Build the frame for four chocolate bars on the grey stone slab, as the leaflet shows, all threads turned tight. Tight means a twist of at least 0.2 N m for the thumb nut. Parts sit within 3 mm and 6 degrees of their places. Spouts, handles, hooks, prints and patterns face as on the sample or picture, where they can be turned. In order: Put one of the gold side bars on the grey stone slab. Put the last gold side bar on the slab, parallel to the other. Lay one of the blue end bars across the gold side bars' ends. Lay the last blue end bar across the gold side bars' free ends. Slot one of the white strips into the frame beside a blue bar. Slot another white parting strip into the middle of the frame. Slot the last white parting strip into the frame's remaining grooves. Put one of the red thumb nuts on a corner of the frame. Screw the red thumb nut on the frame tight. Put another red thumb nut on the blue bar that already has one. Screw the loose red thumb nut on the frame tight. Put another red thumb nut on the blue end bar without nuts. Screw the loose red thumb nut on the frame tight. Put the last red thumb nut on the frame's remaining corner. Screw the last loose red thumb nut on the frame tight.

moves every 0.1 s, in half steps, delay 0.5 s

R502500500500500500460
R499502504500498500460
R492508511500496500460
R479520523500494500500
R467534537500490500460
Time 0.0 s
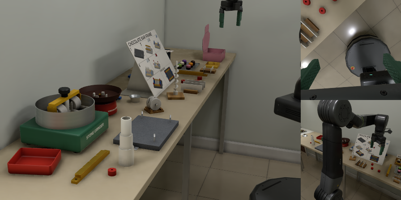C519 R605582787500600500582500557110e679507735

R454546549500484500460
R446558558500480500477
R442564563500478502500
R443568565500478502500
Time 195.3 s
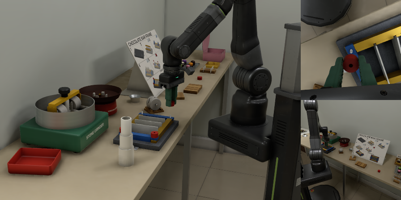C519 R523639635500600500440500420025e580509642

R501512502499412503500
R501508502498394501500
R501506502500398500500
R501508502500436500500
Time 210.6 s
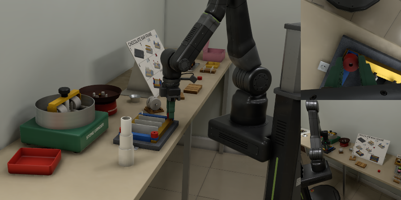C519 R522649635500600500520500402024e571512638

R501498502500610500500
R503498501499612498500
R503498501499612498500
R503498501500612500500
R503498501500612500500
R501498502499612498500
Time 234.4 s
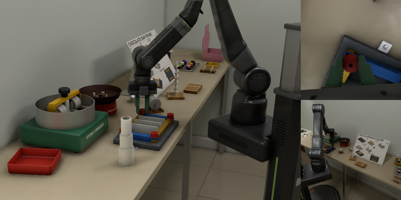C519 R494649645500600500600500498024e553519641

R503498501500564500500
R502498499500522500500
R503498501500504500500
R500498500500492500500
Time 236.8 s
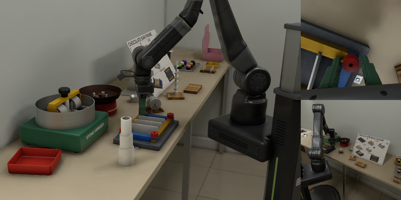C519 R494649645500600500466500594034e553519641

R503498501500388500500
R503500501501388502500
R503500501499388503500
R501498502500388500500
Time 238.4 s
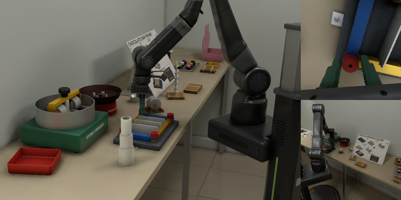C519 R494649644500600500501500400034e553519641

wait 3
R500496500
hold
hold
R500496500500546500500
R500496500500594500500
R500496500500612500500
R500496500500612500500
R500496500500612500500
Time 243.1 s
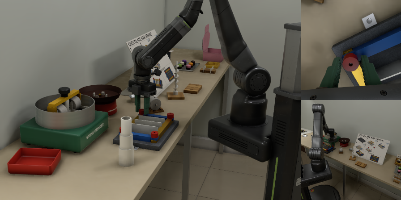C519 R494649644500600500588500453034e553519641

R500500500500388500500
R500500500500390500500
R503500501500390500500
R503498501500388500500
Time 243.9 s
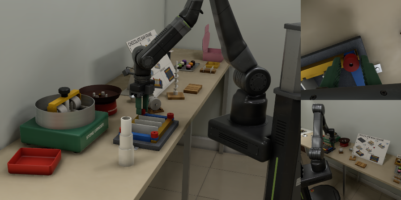C519 R494649644500600500538500592034e553519641

R503498501500388500500
R503498501500388500500
R503498501500388500500
R501500502498388501500
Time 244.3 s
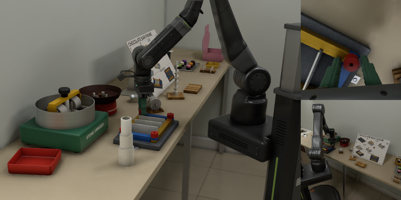C519 R494649644500600500456500590034e553519641

R500500500498388501500
R501498502501388502500
R503498501501388502500
R503498501500390500500
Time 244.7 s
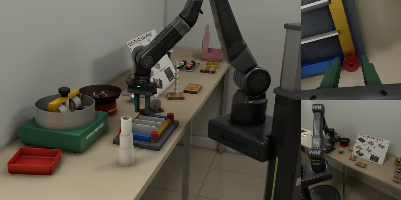C519 R494649644500600500404500528034e553519641

R500498500500390500500
R500500500500388500500
R503500501498396501500
R503498501498434501500
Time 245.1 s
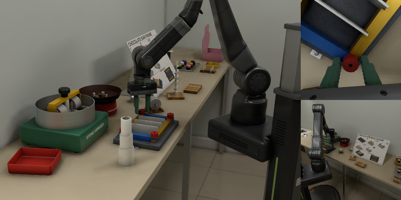C519 R494649644500600500415500447034e553519641

R501498502
hold
R501500502500500500466
hold
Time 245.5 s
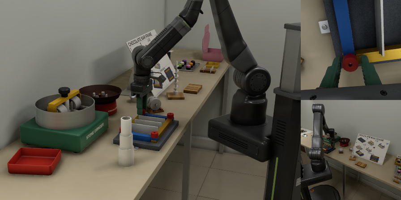C519 R494649644500600500482500402034e553519641

hold
R502498499
hold
hold
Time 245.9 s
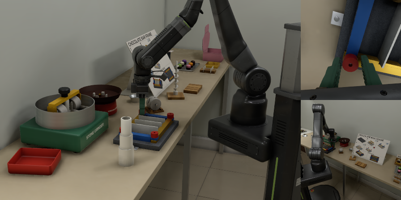C519 R494649644500600500501500400034e553519641

R502498499500548500500
R502498499500594500500
R502498499500610500500
R502498499500612500500
R502498499500614500500
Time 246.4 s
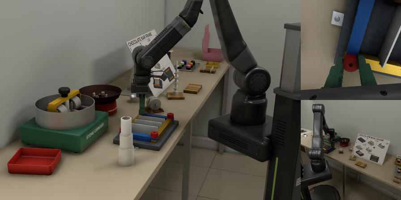C519 R494649645500600500501500400024e553519641

R502498499500614500500
R502498499500612500500
R502498499500612500500
R502498499500614500500
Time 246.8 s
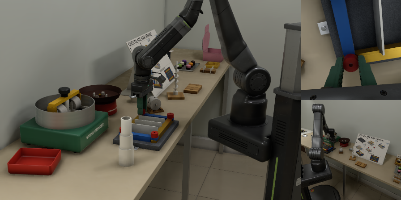C519 R494649645500600500441500419024e553519641

R502498499500614500500
R502498499500612500500
R502498499498612501500
R502498499498614501500
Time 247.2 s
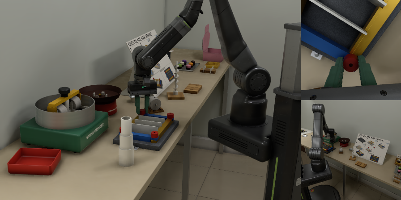C519 R494649645500600500400500490024e553519641

R502498499500614500500
R502498499500612500500
R502498499500612500500
R502498499500614500500
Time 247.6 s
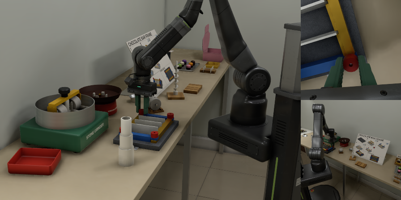C519 R494649645500600500426500567024e553519641

R502498499500614500500
R502498499500612500500
R502496499500612500500
R502496499500612500500
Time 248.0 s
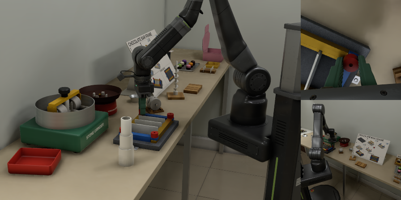C519 R494649645500600500500500600024e553519641

R502496499500612500500
R502496499500614500500
R502496499498614501500
R502496499498612501500
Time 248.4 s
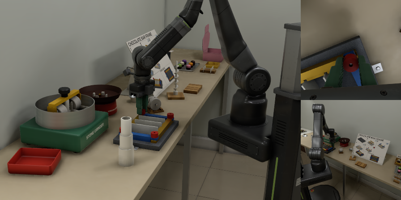C519 R494649645500600500575500566024e553519641

R502496499500612500500
R502496499500612500500
R502496499500604500510
R502496499500566500500
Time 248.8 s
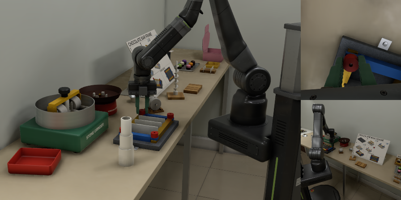C519 R494649645500600500599500489024e553519641

R502496499500524500500
R503498501500504500500
R501500502500492500500
R501500502500454500500
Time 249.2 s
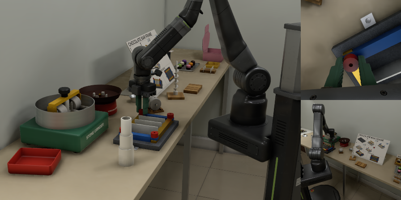C519 R494649645500600500559500419024e553519641

R503498501500412500500
R503498501498392501500
R501498502498388501500
R501500502500388500500
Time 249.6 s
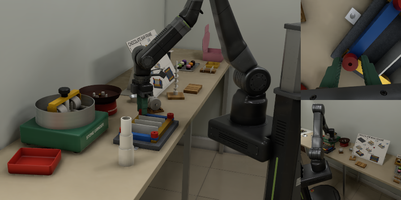C519 R494649644500600500542500409034e553519641

R502500499501388502500
R502498499500388500500
R501498502500388500500
R501500502500388500500
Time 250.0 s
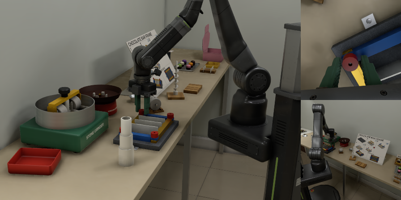C519 R494649644500600500588500453034e553519641

R503500501500388500500
R503498501500388500500
R501498502500396500500
R501498502500436500500
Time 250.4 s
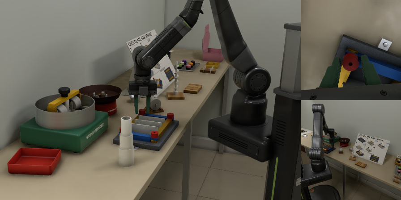C519 R494649644500600500594500534034e553519641

R500498500500478500500
hold
R503500501500500500466
hold
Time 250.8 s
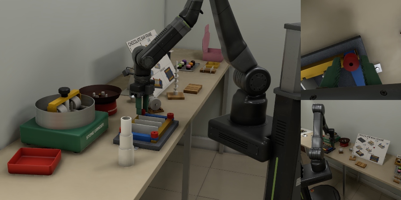C519 R494649644500600500538500592034e553519641

hold
hold
hold
hold
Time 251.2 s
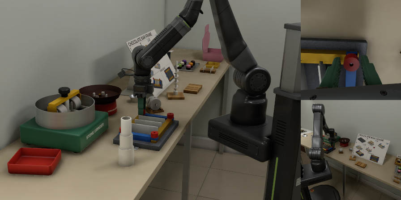C519 R494649644500600500520500598034e553519641

R500498500498508501500
R500498500498546501500
R502498499500588500500
R502498499500608500500
R502498499500612500500
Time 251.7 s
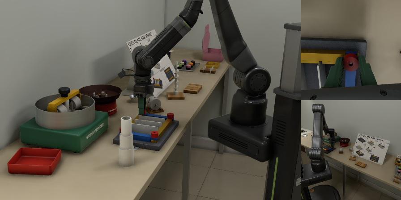C519 R494649645500600500520500598025e553519641

R502498499500612500500
R502498499500612500500
R502498499500612500500
R502498499500612500500
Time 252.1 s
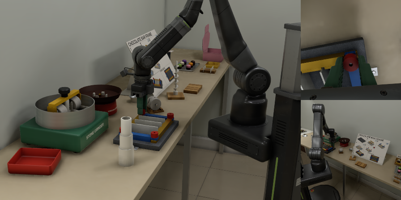C519 R494649645500600500560500580024e553519641

R502498499500612500500
R503498501500606500500
R504498502500568500500
R504498502500526500500
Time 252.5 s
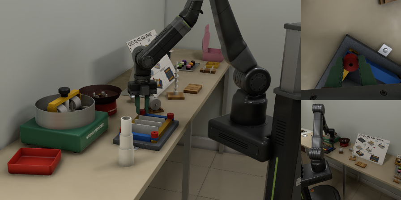C519 R494649645500600500600500509025e553519641

hold
hold
R503498501500548500500
R503498501500586500500
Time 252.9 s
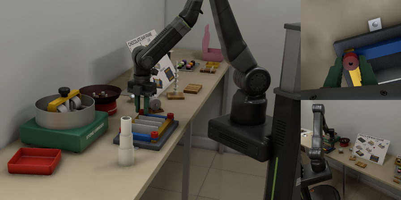C519 R494649644500600500578500438027e553519641

R503498501500564500500
R503498501500524500500
hold
hold
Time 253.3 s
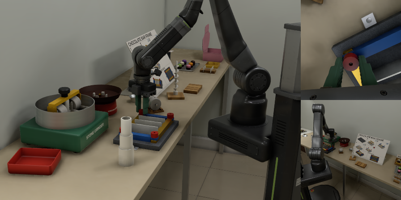C519 R494649644500600500573500431026e553519641

R502500499498502501513
hold
hold
hold
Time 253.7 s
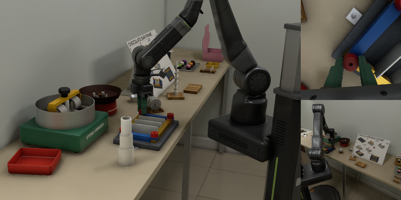C519 R494649645500600500542500409025e553519641

R503498501500500500500
R501498502
R501496502
R501490502
R503478501
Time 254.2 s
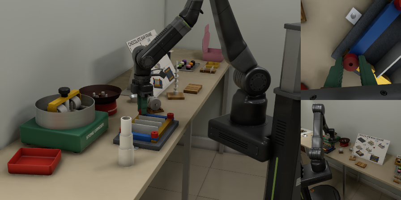C519 R494649644500600500542500409038e553519641

R502460499
R502442499500500500540
R501422502500500500540
R501408502500500500540
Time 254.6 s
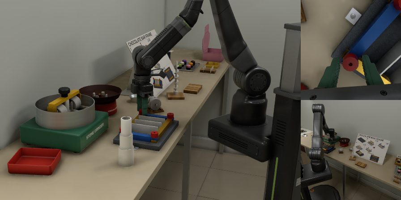C519 R494648644500600500542500409038e554518641

R503402501500500500540
R502404499500500500540
R501416502500500500532
R501432502
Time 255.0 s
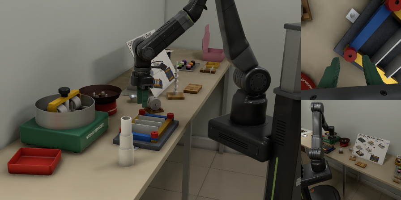C519 R494636644500600500542500409038e562514643

R501454502
R502472499
R503486501
hold
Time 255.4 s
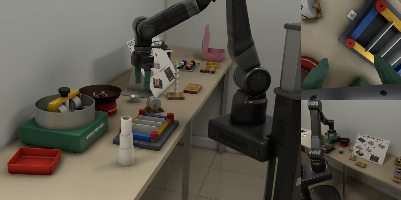C519 R494616644499600500542500409078e574510646

hold
R501500502
hold
hold
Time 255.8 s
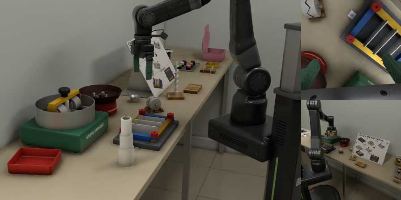C519 R494609644499600500542500409110e577509646

hold
hold
R501500502
hold
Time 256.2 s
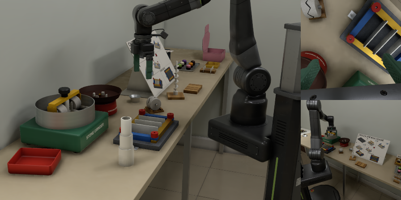C519 R494609644500600500541500409110e577509646

hold
hold
hold
hold
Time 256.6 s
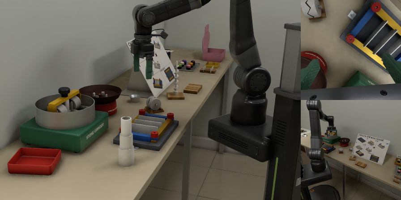C519 R494609644500600500541500409110e577509646

done
